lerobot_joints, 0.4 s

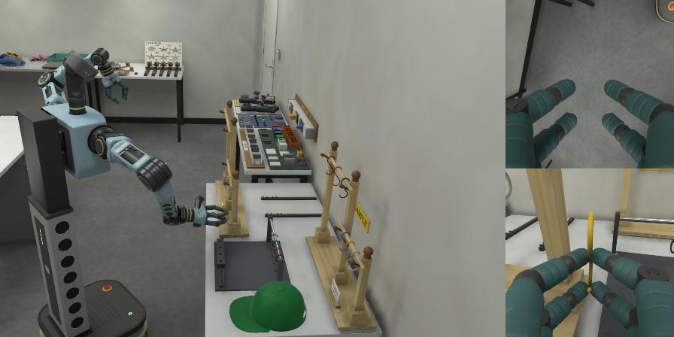R joints -7 91 -56 117 131 71 53, 411 -495 122, 89 -41 -17, -42 -91 0, 0, tips 19 -7 130, 19 9 131, -19 8 131, -19 -8 131. L joints 145 75 -101 124 113 -101 39, 373 269 453, 34 -7 -94, -92 21 -34, 25, tips 18 21 131, 19 -21 131, -19 -21 131, -19 20 131. Torso joints 703. Base. Camera -606 -1681 1060, 64 65 -42, 73 -69 5
{"right_j1.pos": -7.0, "right_j2.pos": 91.0, "right_j3.pos": -55.8, "right_j4.pos": 116.8, "right_j5.pos": 131.2, "right_j6.pos": 71.4, "right_j7.pos": 53.3, "right_grip.pos": 0, "right_thumb_x.pos": 18.6, "right_thumb_y.pos": -7.0, "right_thumb_z.pos": 130.5, "right_index_x.pos": 18.6, "right_index_y.pos": 8.8, "right_index_z.pos": 130.9, "right_middle_x.pos": -18.6, "right_middle_y.pos": 7.7, "right_middle_z.pos": 130.8, "right_ring_x.pos": -18.6, "right_ring_y.pos": -8.2, "right_ring_z.pos": 130.7, "left_j1.pos": 144.5, "left_j2.pos": 75.2, "left_j3.pos": -100.6, "left_j4.pos": 123.8, "left_j5.pos": 113.2, "left_j6.pos": -100.9, "left_j7.pos": 39.1, "left_grip.pos": 23, "left_thumb_x.pos": 18.5, "left_thumb_y.pos": 20.5, "left_thumb_z.pos": 130.9, "left_index_x.pos": 18.6, "left_index_y.pos": -20.9, "left_index_z.pos": 131.3, "left_middle_x.pos": -18.6, "left_middle_y.pos": -20.5, "left_middle_z.pos": 130.8, "left_ring_x.pos": -18.6, "left_ring_y.pos": 20.2, "left_ring_z.pos": 130.7, "t1.pos": 703.1, "forward.pos": 0.0, "left.pos": 0.0, "turn_left.pos": 0.0}

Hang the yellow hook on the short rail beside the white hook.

{"right_j1.pos": 1.6, "right_j2.pos": 76.0, "right_j3.pos": -50.0, "right_j4.pos": 131.6, "right_j5.pos": 143.5, "right_j6.pos": 87.0, "right_j7.pos": 22.7, "right_grip.pos": 0, "right_thumb_x.pos": 18.6, "right_thumb_y.pos": -3.0, "right_thumb_z.pos": 128.6, "right_index_x.pos": 18.6, "right_index_y.pos": 0.7, "right_index_z.pos": 126.9, "right_middle_x.pos": -18.6, "right_middle_y.pos": 0.6, "right_middle_z.pos": 127.8, "right_ring_x.pos": -18.6, "right_ring_y.pos": -1.4, "right_ring_z.pos": 127.7, "left_j1.pos": 144.5, "left_j2.pos": 75.2, "left_j3.pos": -100.6, "left_j4.pos": 123.8, "left_j5.pos": 113.2, "left_j6.pos": -100.8, "left_j7.pos": 39.0, "left_grip.pos": 23, "left_thumb_x.pos": 18.5, "left_thumb_y.pos": 20.3, "left_thumb_z.pos": 131.0, "left_index_x.pos": 18.6, "left_index_y.pos": -21.0, "left_index_z.pos": 131.2, "left_middle_x.pos": -18.6, "left_middle_y.pos": -20.7, "left_middle_z.pos": 130.8, "left_ring_x.pos": -18.6, "left_ring_y.pos": 20.0, "left_ring_z.pos": 130.7, "t1.pos": 703.1, "forward.pos": 0.1, "left.pos": -0.1, "turn_left.pos": 0.0}
